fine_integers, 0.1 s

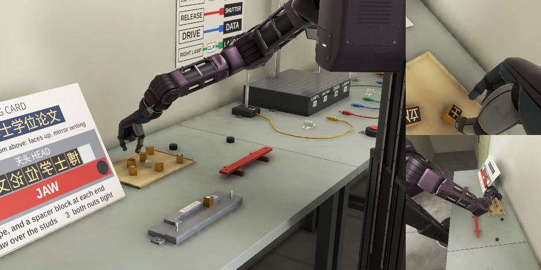R 535 -327 859, 0 0 -100, 86 -51 0, 15, tips 13 19 104, 13 59 106, 5 36 62, -8 34 56, -18 33 50. Base. Camera 489 1350 1448, -8 -95 -31, -100 8 3
53514,-32732,85942,-27263,-15547,-42,1548,1293,1948,10419,1254,5899,10550,513,3613,6178,-824,3386,5551,-1787,3284,5012,0,0,0

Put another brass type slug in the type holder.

53558,-32736,85375,-27254,-15700,11,1553,1311,1978,10420,1236,5878,10548,504,3628,6205,-827,3384,5534,-1768,3286,5018,6,5,1
